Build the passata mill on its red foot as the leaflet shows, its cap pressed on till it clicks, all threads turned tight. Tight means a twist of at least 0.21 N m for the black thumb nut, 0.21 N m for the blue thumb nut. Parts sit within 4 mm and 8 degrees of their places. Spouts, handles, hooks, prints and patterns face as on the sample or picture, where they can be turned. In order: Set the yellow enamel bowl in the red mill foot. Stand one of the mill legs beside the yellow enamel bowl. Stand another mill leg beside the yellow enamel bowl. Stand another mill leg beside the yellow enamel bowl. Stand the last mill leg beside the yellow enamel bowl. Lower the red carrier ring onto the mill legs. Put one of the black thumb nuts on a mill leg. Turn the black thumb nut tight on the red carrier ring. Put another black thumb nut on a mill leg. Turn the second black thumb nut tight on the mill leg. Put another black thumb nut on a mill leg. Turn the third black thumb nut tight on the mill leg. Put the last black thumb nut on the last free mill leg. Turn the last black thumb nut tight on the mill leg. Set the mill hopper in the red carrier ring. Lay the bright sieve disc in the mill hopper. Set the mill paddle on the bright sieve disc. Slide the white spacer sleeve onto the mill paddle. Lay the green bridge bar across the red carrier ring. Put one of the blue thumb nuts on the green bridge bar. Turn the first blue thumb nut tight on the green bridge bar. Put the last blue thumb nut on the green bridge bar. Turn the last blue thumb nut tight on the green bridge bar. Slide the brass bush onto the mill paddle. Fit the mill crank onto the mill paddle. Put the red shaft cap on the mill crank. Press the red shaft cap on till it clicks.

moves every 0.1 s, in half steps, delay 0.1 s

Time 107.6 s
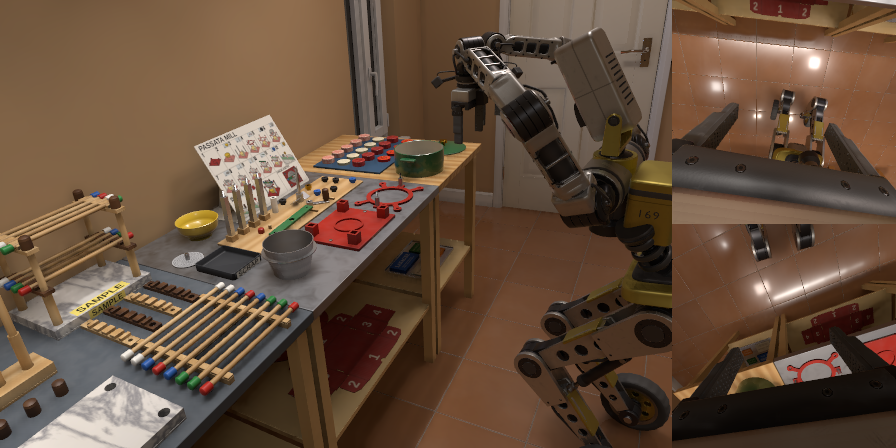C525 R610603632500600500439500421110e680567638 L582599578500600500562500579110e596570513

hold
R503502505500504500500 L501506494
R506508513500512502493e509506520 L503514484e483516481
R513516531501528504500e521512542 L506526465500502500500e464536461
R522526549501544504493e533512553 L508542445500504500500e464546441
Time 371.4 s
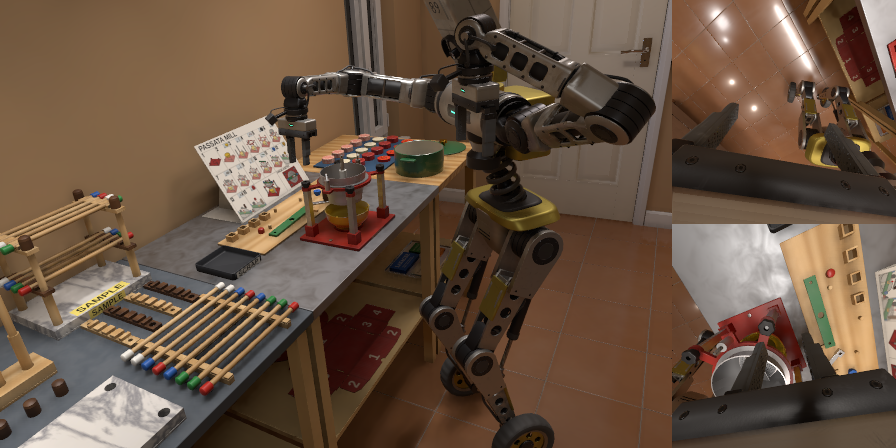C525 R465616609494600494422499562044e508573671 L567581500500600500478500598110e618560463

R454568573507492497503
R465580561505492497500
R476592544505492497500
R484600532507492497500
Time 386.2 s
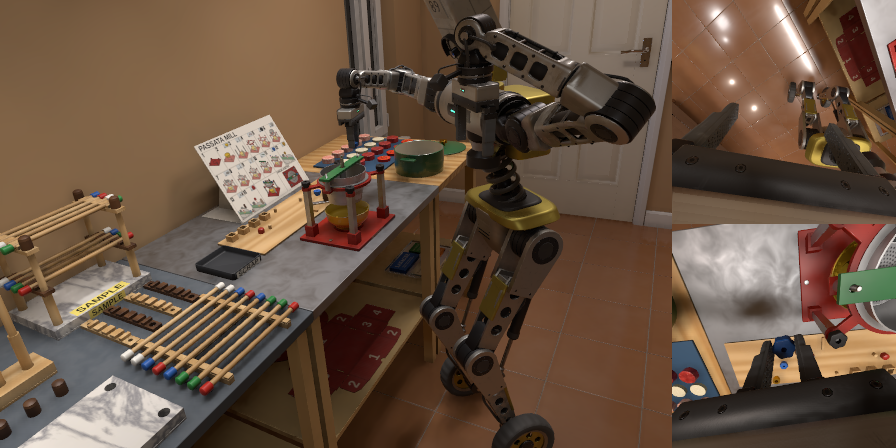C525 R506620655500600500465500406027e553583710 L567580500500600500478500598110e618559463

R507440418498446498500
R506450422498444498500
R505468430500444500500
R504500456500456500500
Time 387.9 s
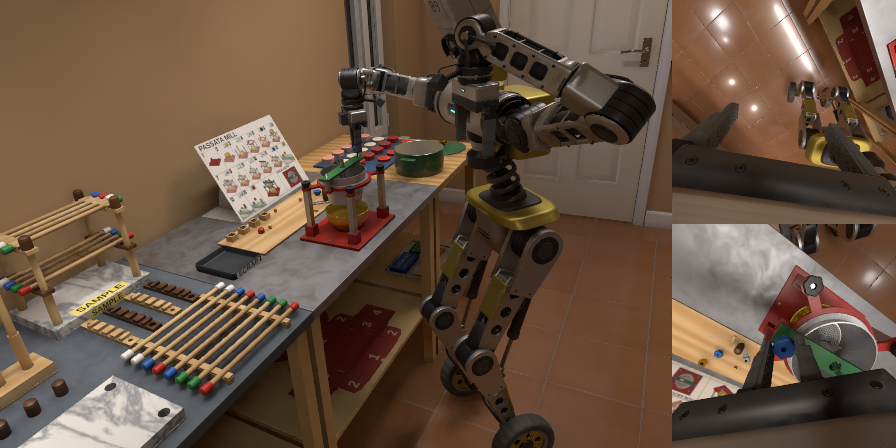C525 R508619633500600500526500403027e532578700 L567580500500600500478500598110e618559463

R500514500
R500504500
hold
hold
R500500500500538500500e502490498
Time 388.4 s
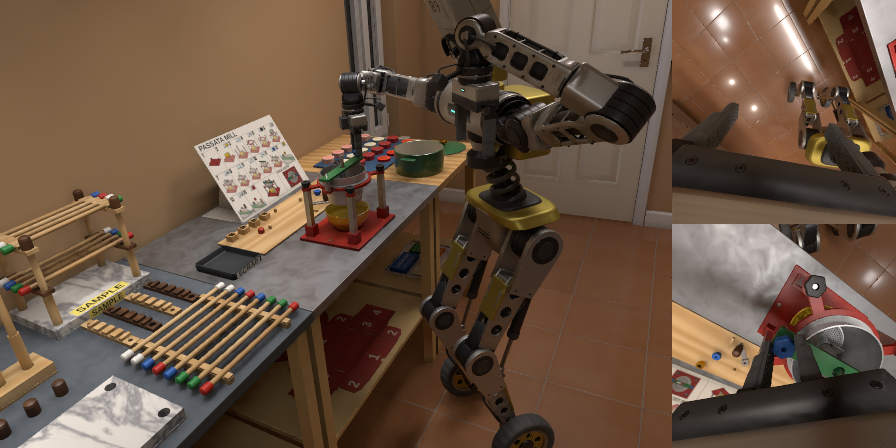C525 R508621633500600500526500403027e532579700 L567580500500600500478500598110e618559463

R500500500500578500500
R500500500500598500500
R500500500500604500500
R500500500500608500500
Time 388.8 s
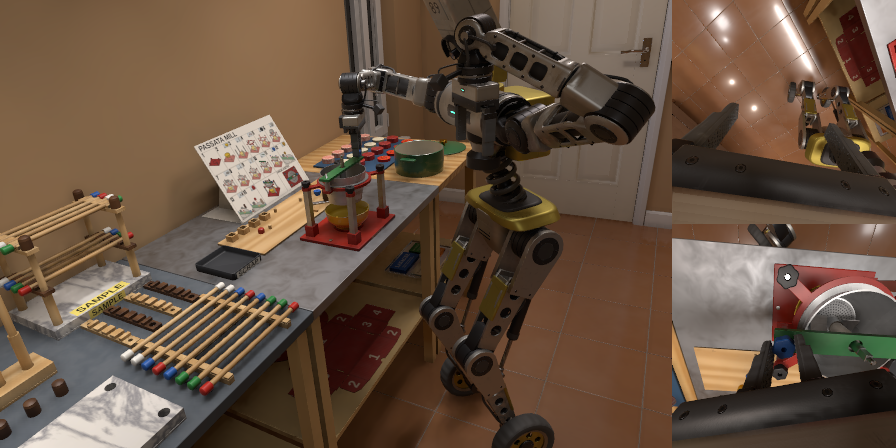C525 R508621633500600500478500403027e532578700 L567580500500600500478500598110e618560463

R500500500500610500500
R500500500502608500500
R500500500502608500500
R500500500500610500500e502494500
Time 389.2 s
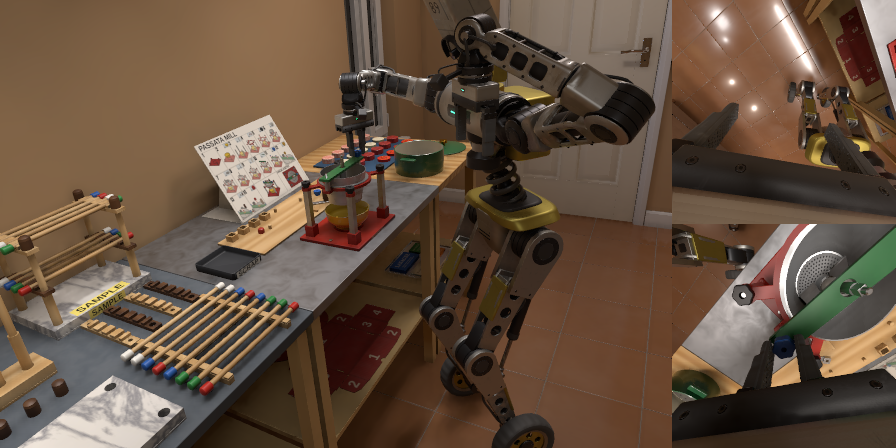C525 R508621633500600500409500460027e532578700 L567580500500600500478500598110e618560463

R500500500500610500500
R500500500502608500500
R500502500502608500500
R500502500500610500500
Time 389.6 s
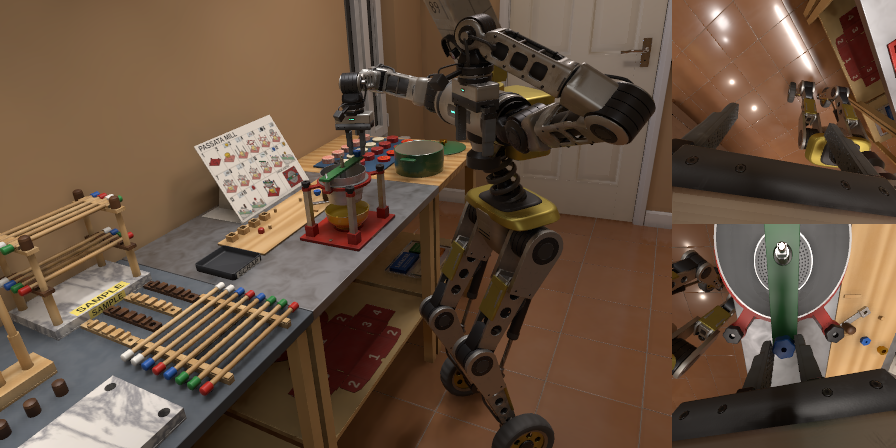C525 R508621633500600500405500531027e532578700 L567580500500600500478500598110e618560463

R500502500500610500500
R500502500502608500500e502492502
R500502500502608500500
R500502500500610500500
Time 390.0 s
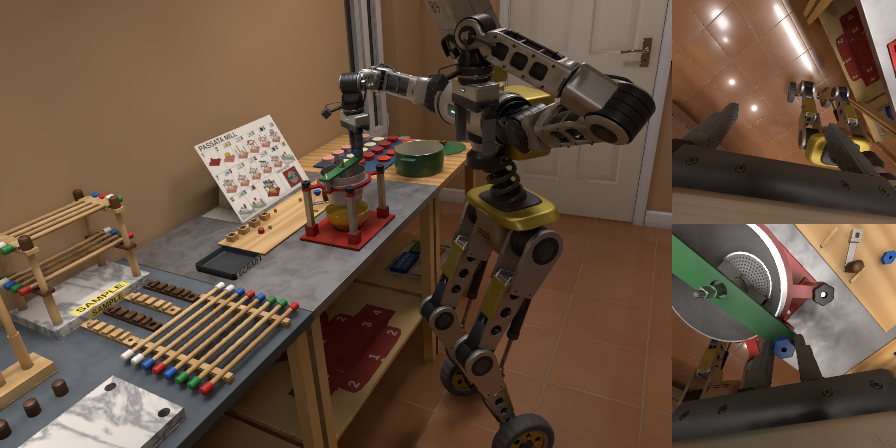C525 R508621633500600500469500595027e533577700 L567580500500600500478500598110e618560463

R500502500502610500500
R500502500502608500500
R500502500500608500500
R500502500500610500500
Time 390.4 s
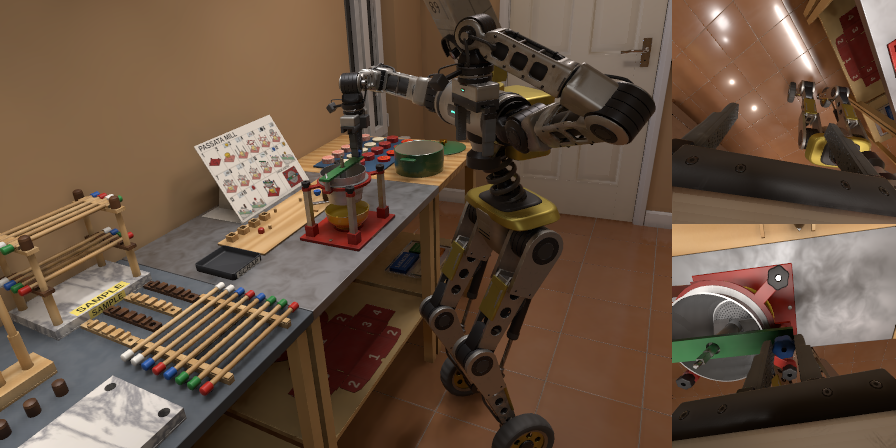C525 R508621633500600500549500587027e533577700 L567580500500600500478500598110e618560463

R500502500502608500500e502492502
R500502500502600500500
R500502500500588500500
R500502500500554500500
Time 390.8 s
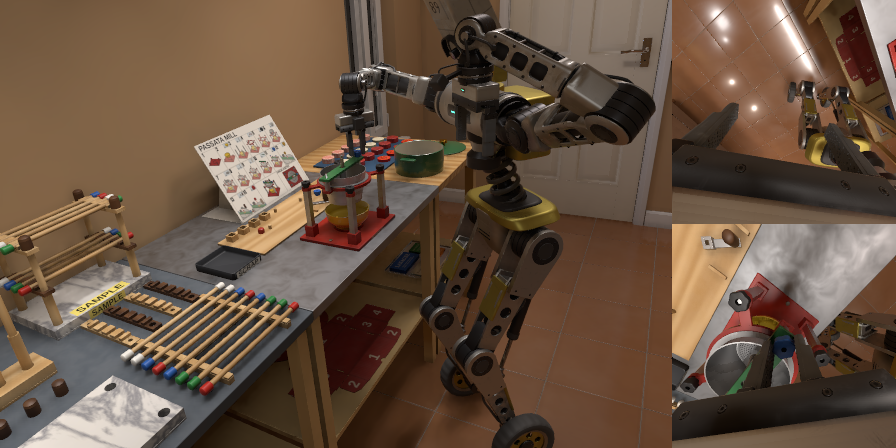C525 R508621633500600500596500527027e533576700 L567580500500600500478500598110e618560463

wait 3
R500500500500500500510
R500500500500500500509
hold
hold
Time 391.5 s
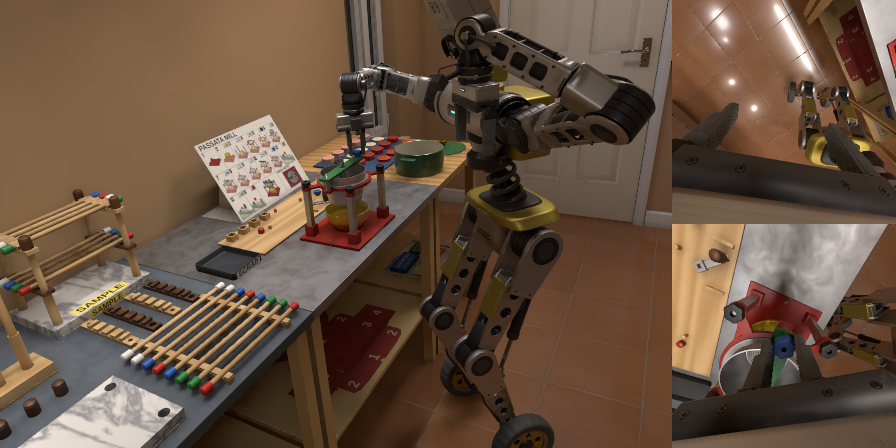C525 R508621633500600500599500511027e533576700 L567580500500600500478500598110e618560463

hold
hold
hold
hold
R500500500500480500500
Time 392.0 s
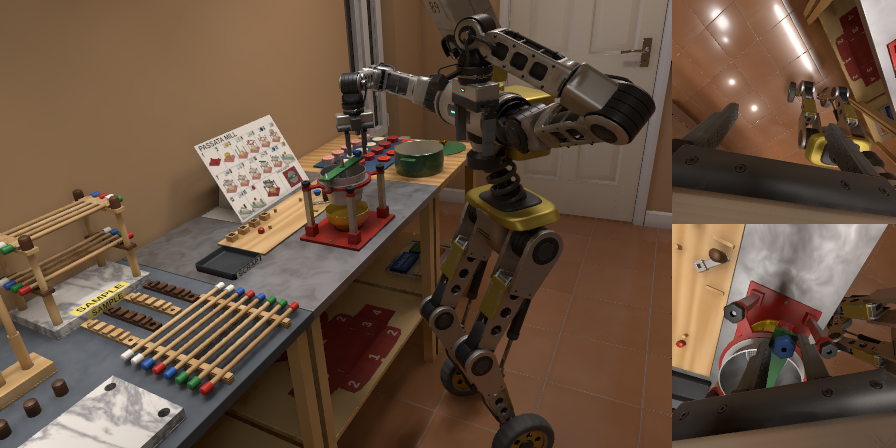C525 R508621633500600500599500511036e533576700 L567580500500600500478500598110e618560463

R500500500500446500500
R500502500500418500500
R500502500500402500500
R500500500500394500500
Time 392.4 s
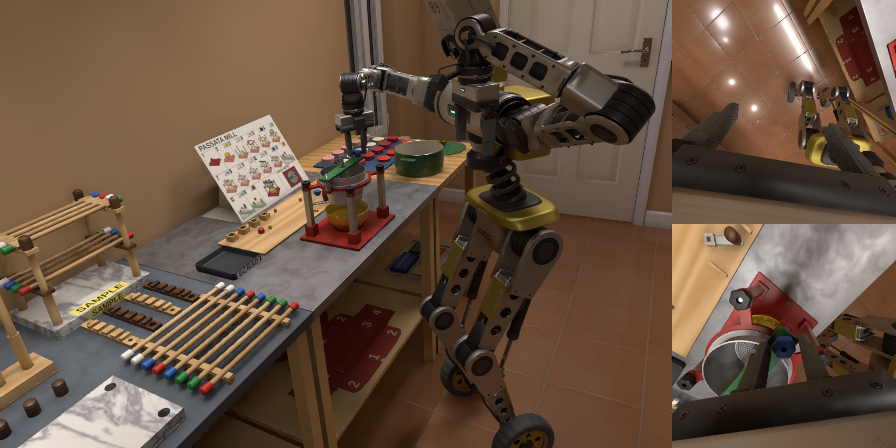C525 R508621633500600500593500538036e533577700 L567580500500600500478500598110e618560463

R500500500500390500500e500494498
R498500500500390500500
R500498500500392500500
R500500500500392500500
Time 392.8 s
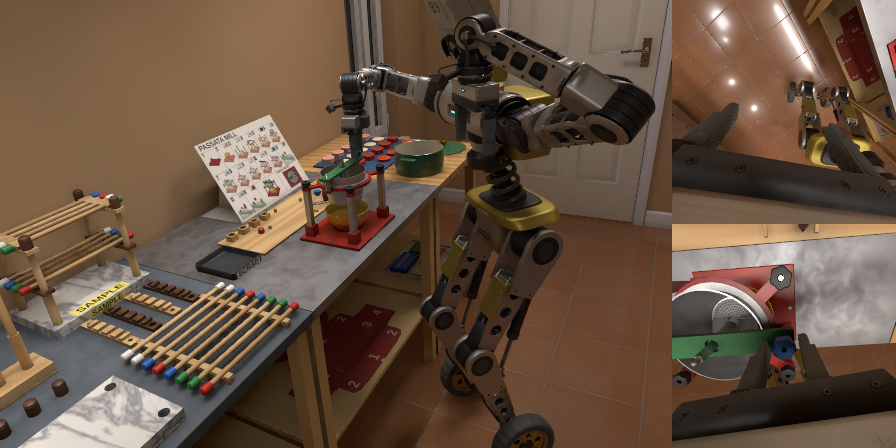C525 R508622633500600500526500596036e533576700 L567580500500600500478500598110e618560463

R500500500500390500500
R500500500500390500500
R500500500500392500500
R500502500500392498500
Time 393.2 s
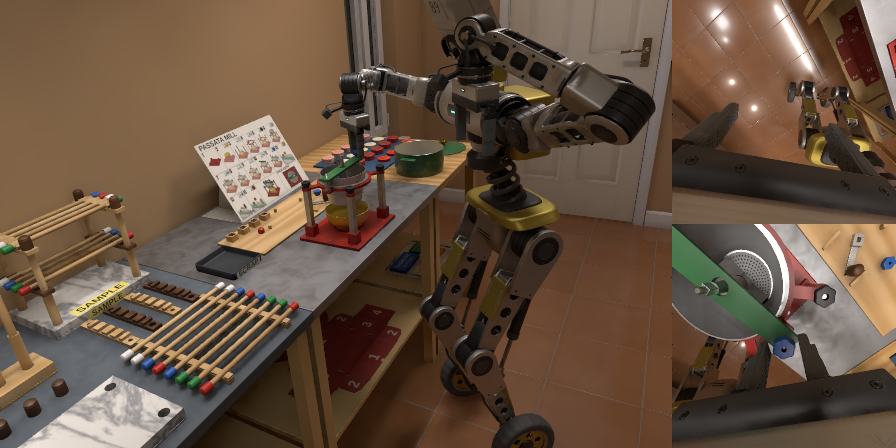C525 R508622633500600500455500589036e532577700 L567580500500600500478500598110e618560463

R500500500500392500500e502496500
R500500500500392500500
R500498500500390500500
R500500500500390498500
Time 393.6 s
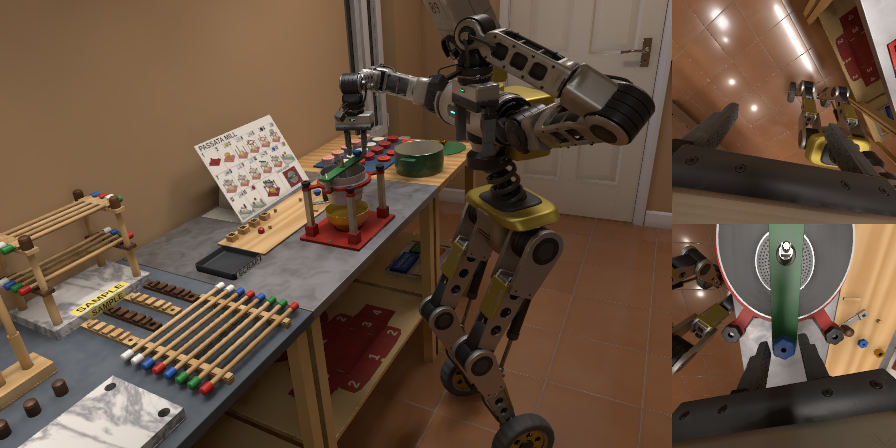C525 R508622633500600500404500528036e533577700 L567581500500600500478500598110e618560463

R500502500500392498500
R500500500498392500500
R500500500498390500500e504498503
R500500500500390500500
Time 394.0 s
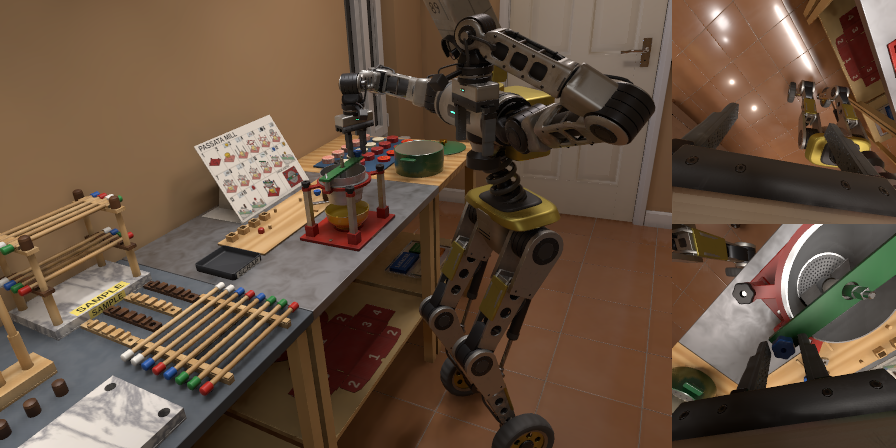C525 R508622633500600500415500447036e532579700 L567580500500600500478500598110e618560463

R500500500500392500500
R500500500500392500500
R500500502500392500500
R500500500500396500500
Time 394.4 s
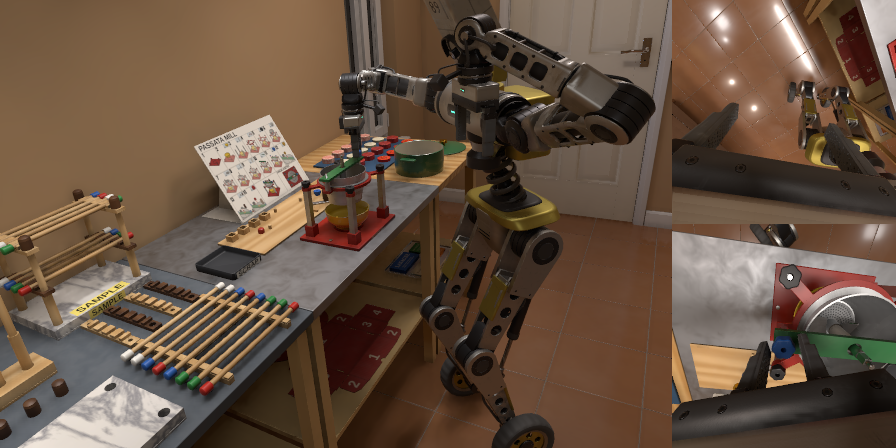C525 R508622633500600500493500400036e532579700 L567580500500600500478500598110e618560463

R500500500500406500500e500494498
R500500500500432500500
R500500500500470500500
R500500500
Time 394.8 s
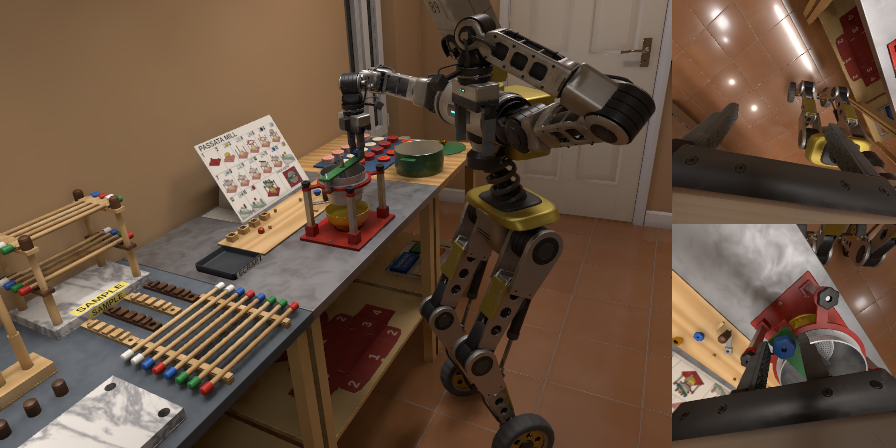C525 R508622633500600500557500418036e532578700 L567581500500600500478500598110e618560463

R500500500500500500500
hold
hold
R500500500500500500476
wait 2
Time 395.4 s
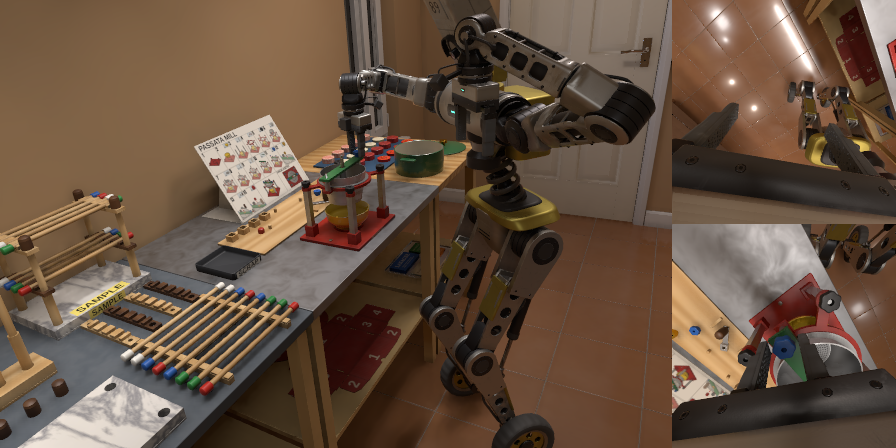C525 R508622633500600500559500420029e532578700 L567580500500600500478500598110e618560463

hold
R500500500500516500500
R500500500500546500500
R500500500500574500500
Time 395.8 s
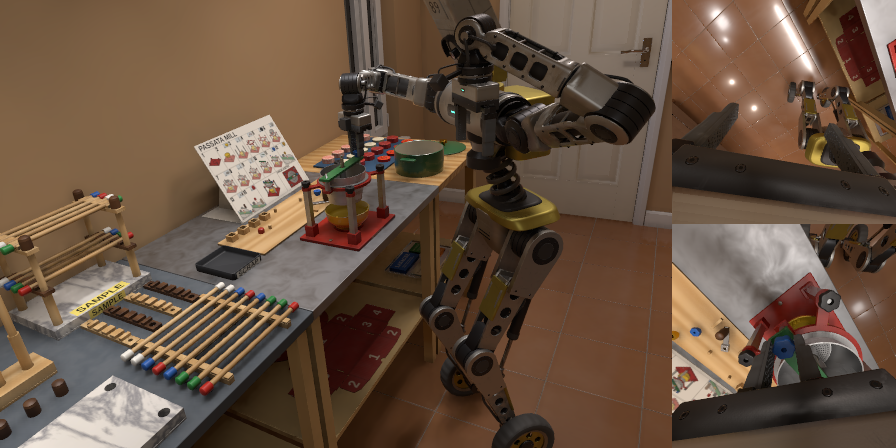C525 R508622633500600500555500417026e532578700 L567580500500600500478500598110e618560463

R500500500500594500500
R500500500500604500500
R500500500500608500500
R500500500502608500500
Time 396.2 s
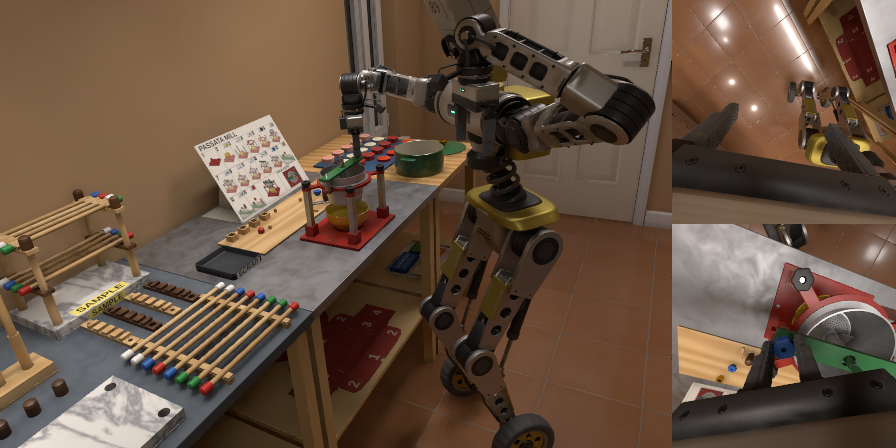C525 R508622633500600500502500400026e532579700 L567580500500600500478500598110e618560463

R500500500502608500500e500492500
R500500500500610500500
R500500500500610500500
R500500500500608500500
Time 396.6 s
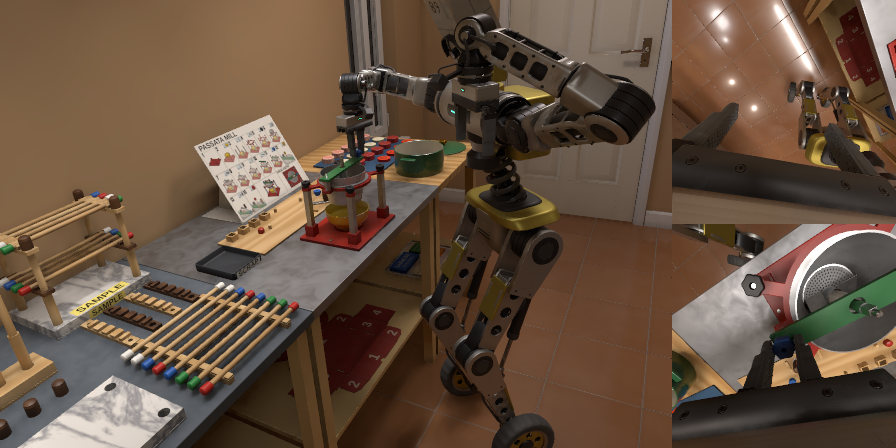C525 R508622633500600500421500439026e533578700 L567580500500600500478500598110e618560463

R500500500500608500500
R500500500500610500500
R500500500500610500500e500496498
R500500500500610500500
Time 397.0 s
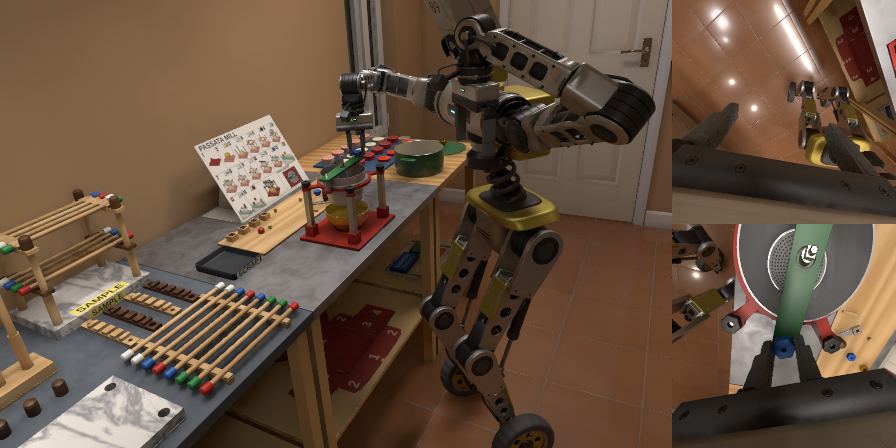C525 R508622633500600500402500518026e533578700 L567580500500600500478500598110e618560463

R500500500500608500500
R500500500502608500500
R500500500502610500500e498492498
R500500500500610500500
